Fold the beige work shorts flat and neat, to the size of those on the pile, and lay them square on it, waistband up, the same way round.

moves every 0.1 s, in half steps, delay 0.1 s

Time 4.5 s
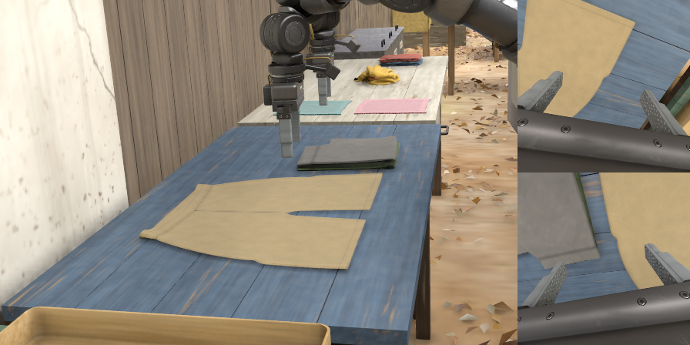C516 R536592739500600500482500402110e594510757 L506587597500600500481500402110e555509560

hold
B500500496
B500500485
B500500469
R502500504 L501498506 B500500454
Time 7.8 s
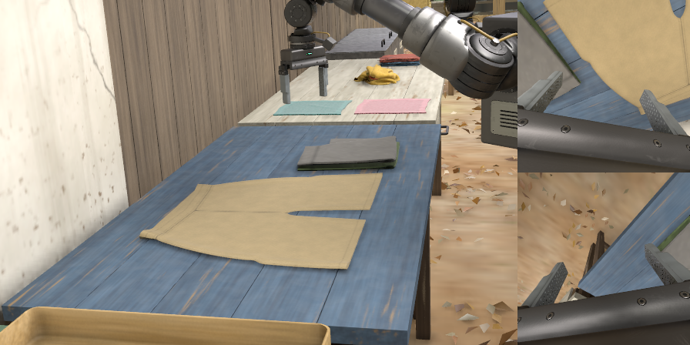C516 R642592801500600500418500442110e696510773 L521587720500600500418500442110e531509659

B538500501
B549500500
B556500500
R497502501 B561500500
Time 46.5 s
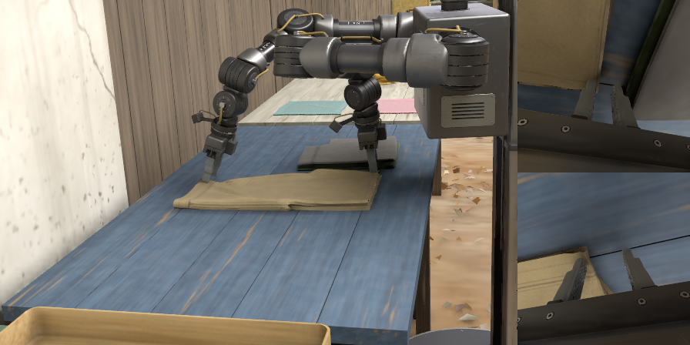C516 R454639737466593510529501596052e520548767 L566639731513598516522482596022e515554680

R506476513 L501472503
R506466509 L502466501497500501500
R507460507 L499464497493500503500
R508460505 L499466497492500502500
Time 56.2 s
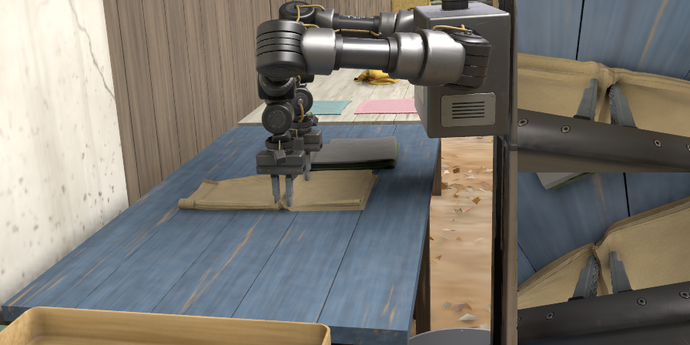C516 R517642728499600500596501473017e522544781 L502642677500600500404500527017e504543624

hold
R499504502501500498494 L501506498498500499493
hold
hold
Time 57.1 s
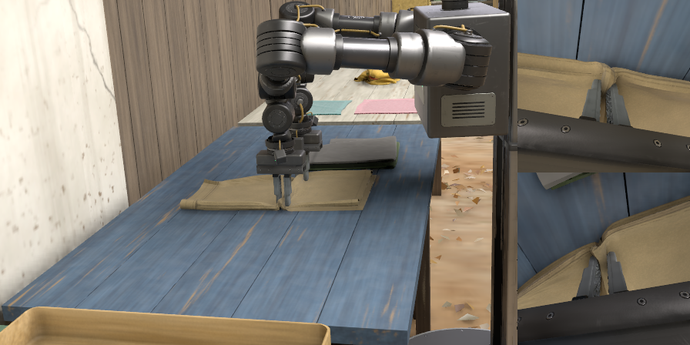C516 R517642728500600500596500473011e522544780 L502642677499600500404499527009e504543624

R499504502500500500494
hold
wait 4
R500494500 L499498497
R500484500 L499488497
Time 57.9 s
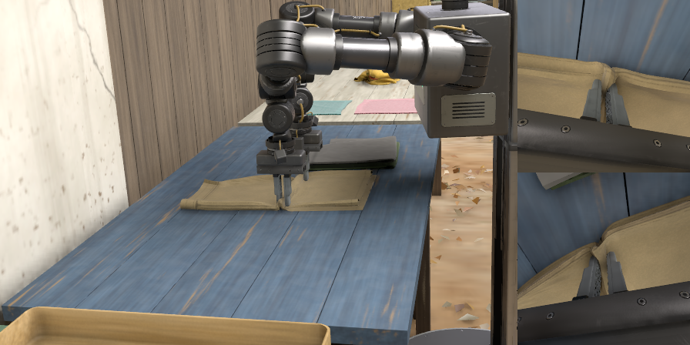C516 R517642728499600500596501472011e522544781 L502642677499600500404499527008e504543624

R499476502 L501480498
R501472503 L500474500
R502468501 L500468500
R500466500 L500464500
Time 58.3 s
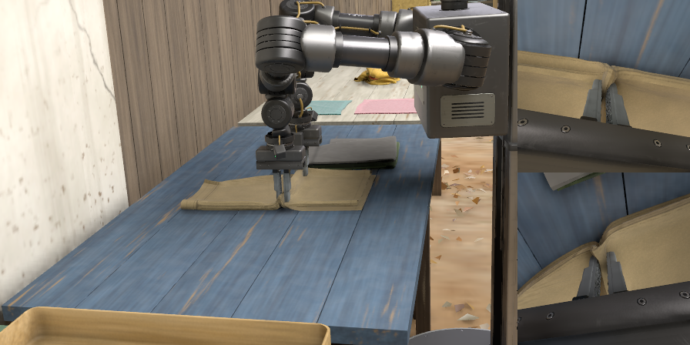C516 R517638728500600500596500472011e522541781 L502639677500600500404500527008e505540623

R500464500 L501462498
R500462500 L500462500
R500458500 L502460501
R500458500 L500456500e510464495
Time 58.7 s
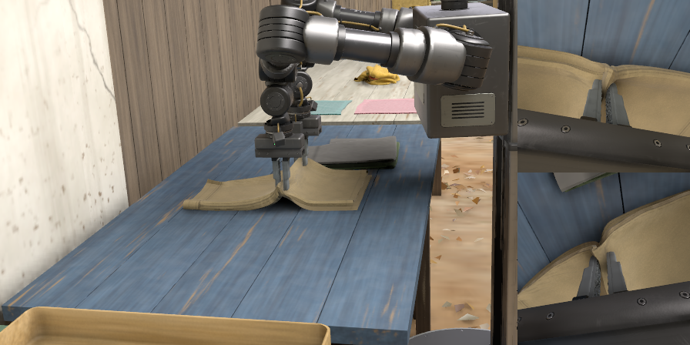C516 R517631728500600500596500472011e524536782 L502631677500600500404500527008e506535622

R502454501e512462503 L500454500e512460493
R501452498e512460503 L500452500
R500450500e514460504 L500450500
R500450500e514464504 L501450498
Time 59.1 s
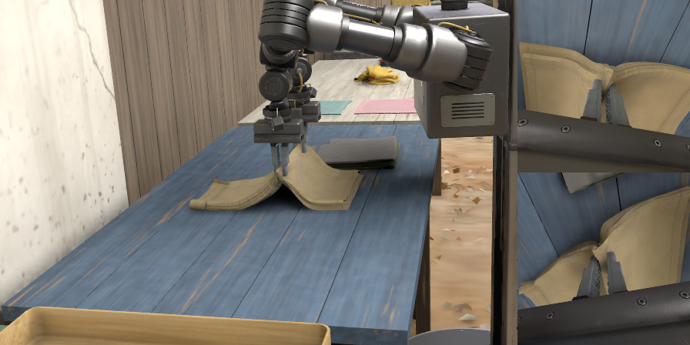C516 R517622728499600500596501473011e526528783 L502622677500600500404500527008e508528621

R500450500e515464507 L500450500
R500448500e516462505 L502448501
R502448501 L502448501
R502448501 L501446498
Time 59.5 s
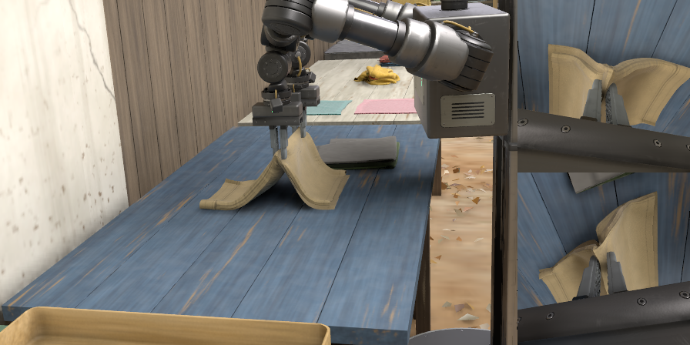C516 R516611728500600500596500472011e529521784 L502612677500600500404500527008e511521620

R500446500e523452501 L500446500
R500448500e529444495 L500448500e523456498
R501446498e529448495 L500448500e529446502
R503448499e524460499 L503448499e528452501
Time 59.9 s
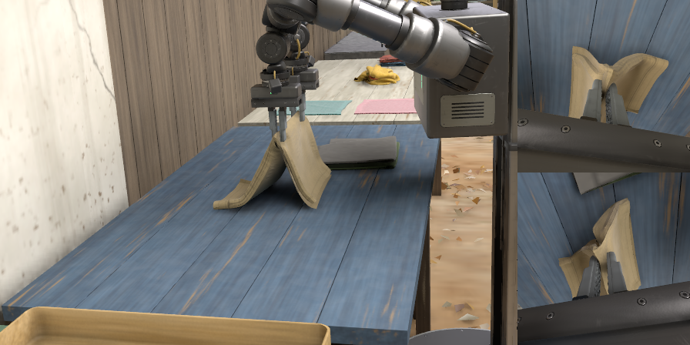C516 R516601728500600500596500472011e533511784 L502601677500600500404500527008e515513619

R500448500 L502446501e523462498
R500450500 L500448500e519470496
R500450500 L498450499e522470500
R500452500 L500452500e527462503
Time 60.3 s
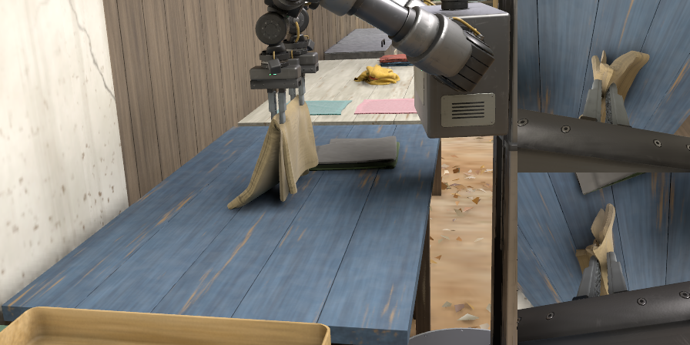C516 R517590728500600500596500473011e538504784 L502590677500600500404500527008e520505619

R502454501e527464496 L502454501e532456506
R502454501e533456493 L502454501e530460505
R500458500e530462494 L501458498e523472501
R498460499 L500458500e519478500
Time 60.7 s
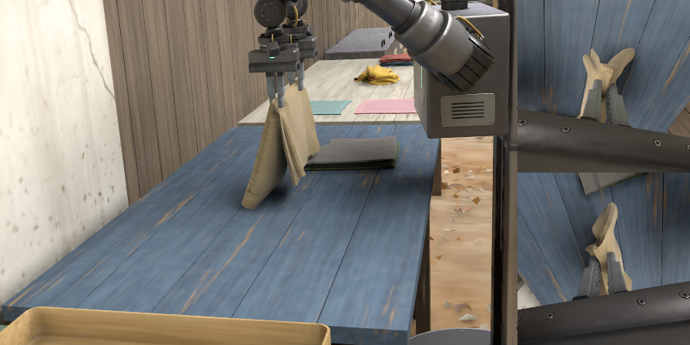C516 R517581728500600500596500472011e543497783 L502581677500600500404500527008e525497620

R500462500 L498462499e518480502
R500464500 L500466500e517482504
R502466501 L502468501e515484503
R502470501 L502468501e514484504
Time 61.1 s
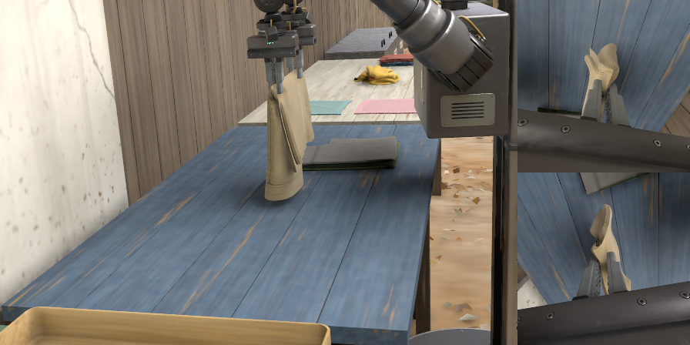C516 R516573728500600500596500472011e548492782 L502573677500600500404500527008e529493620

R500472500 L500470500e518482505
R500476500 L500476500e518480505
R500486500 L500486500e512486503
Le504494500
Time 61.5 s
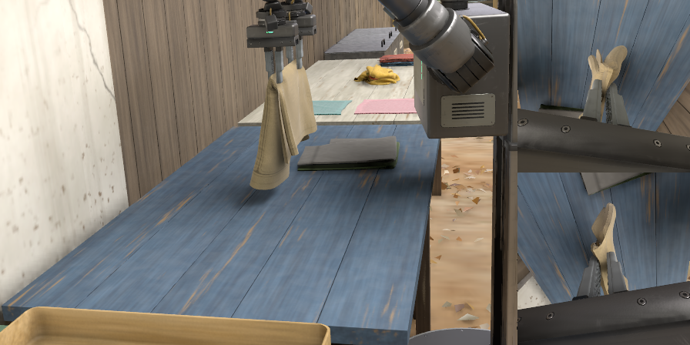C516 R517567728500600500596500472011e550489781 L502567677500600500404500527008e533489621

hold
hold
hold
hold
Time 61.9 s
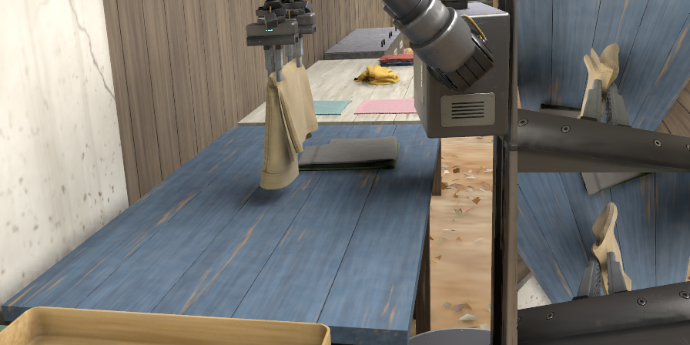C516 R516567728500600500596500472011e551489781 L502567677500600500404500527008e533488621

hold
hold
hold
hold
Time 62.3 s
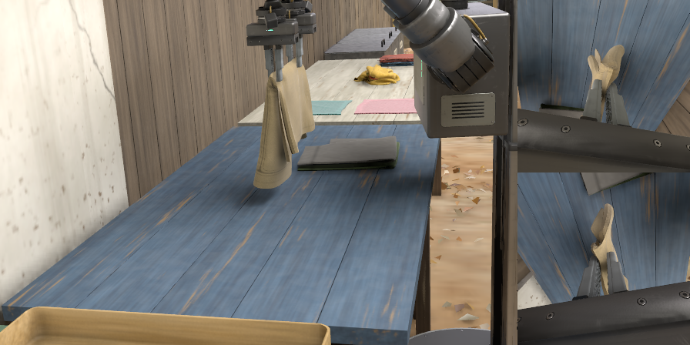C516 R517567728500600500596500472011e551489781 L502567677500600500404500527008e533488621

hold
hold
hold
hold
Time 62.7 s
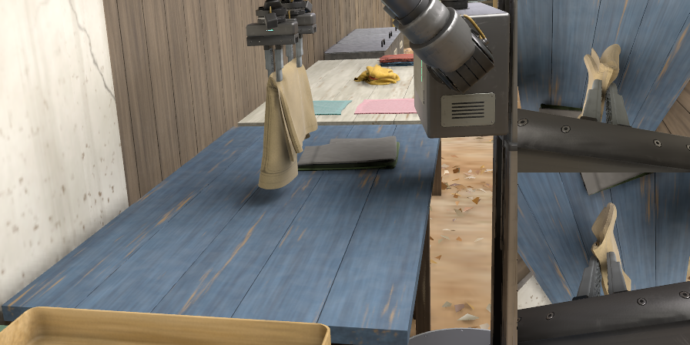C516 R517567728500600500596500472011e551489781 L502567677500600500404500527008e533489621

hold
hold
hold
hold
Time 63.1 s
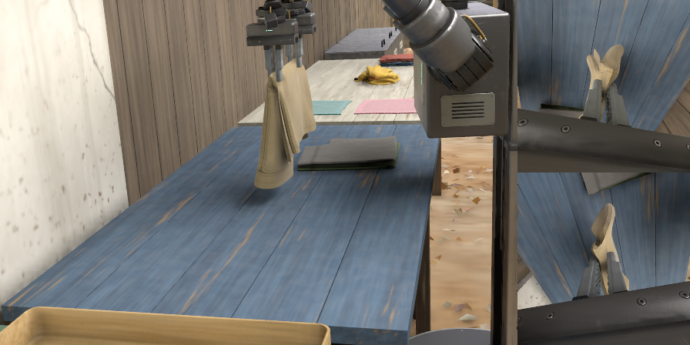C516 R517567728500600500596500472011e551489781 L502567677500600500404500527008e533489621

hold
hold
hold
hold
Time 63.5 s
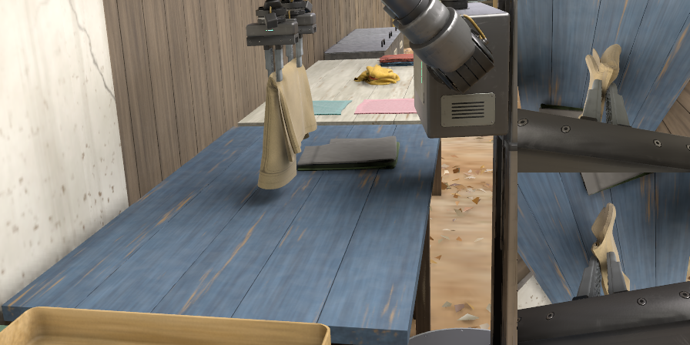C516 R517567728500600500596500472011e551489781 L502567677500600500404500527008e533489621

hold
hold
hold
hold
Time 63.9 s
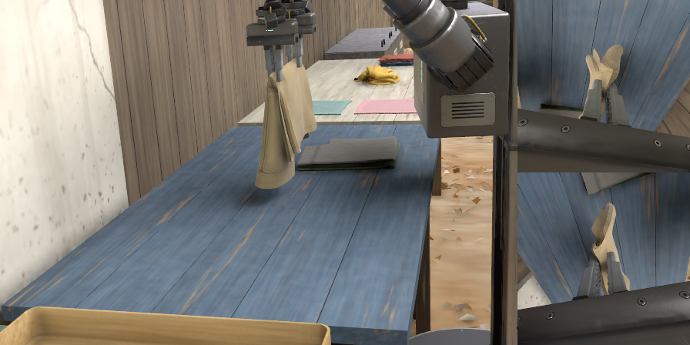C516 R517567728500600500596500472011e551489781 L502567677500600500404500527008e533489621

hold
hold
hold
hold
